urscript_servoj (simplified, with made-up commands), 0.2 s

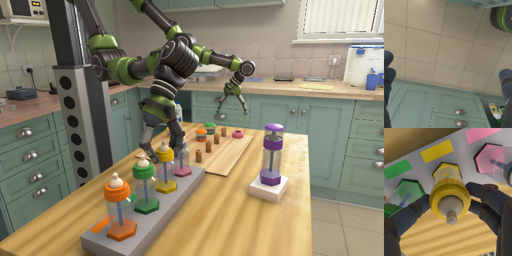R joints 30 26 76 -39 -97 -99, 522 -551 992, 1 2 -100, 46 89 2, 37, tips 0 -26 145, 12 29 146, -12 28 146. L joints 0 39 37 0 -116 0, 601 220 896, 0 0 -100, -100 0 0, 126, tips 0 75 145, 12 -74 147, -12 -74 147. Torso joints 765. Base. Camera 748 -1087 1262, -26 91 -33, 96 26 -2
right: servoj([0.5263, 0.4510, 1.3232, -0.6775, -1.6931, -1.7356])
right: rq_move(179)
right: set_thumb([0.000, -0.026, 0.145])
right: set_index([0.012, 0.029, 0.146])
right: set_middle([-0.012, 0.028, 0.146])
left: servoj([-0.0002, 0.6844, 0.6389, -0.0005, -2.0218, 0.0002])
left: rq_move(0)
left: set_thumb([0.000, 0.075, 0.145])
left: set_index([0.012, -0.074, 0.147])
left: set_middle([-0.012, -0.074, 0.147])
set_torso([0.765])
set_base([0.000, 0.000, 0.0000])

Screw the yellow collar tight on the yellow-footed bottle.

right: servoj([0.5238, 0.4571, 1.3120, -0.6893, -1.7122, -1.7029])
right: rq_move(209)
right: set_thumb([0.000, 0.003, 0.132])
right: set_index([0.012, 0.003, 0.137])
right: set_middle([-0.012, 0.002, 0.137])
left: servoj([-0.0002, 0.6837, 0.6406, -0.0005, -2.0226, 0.0003])
set_base([0.000, 0.000, 0.0001])
